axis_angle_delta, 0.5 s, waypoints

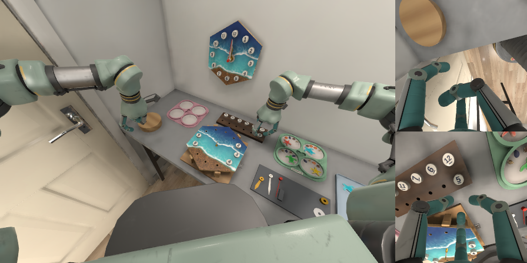R 465 -368 84, -1 1 -100, -99 14 1, 33, tips 0 -24 146, 21 12 147, -21 12 147. L 520 175 151, 10 17 -98, -49 -85 -19, 46, tips 0 -28 102, 28 -16 147, -28 -16 147. Base. Camera 103 -13 560, 64 -10 -76, -15 -99 0

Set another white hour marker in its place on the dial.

right position: 1.9 -3.2 -5.0; rotation: -0.31 -0.38 0.87 1.1; gripper: 3.3; thumb: 0.0 0.0 0.0; index: 0.1 0.0 0.0; middle: 0.0 0.0 0.0
left position: 0.0 0.0 0.0; gripper: 4.6; thumb: 0.0 0.0 -0.1; index: 0.0 0.0 0.0; middle: 0.0 -0.1 0.0
base: 0.0 0.0 0.0
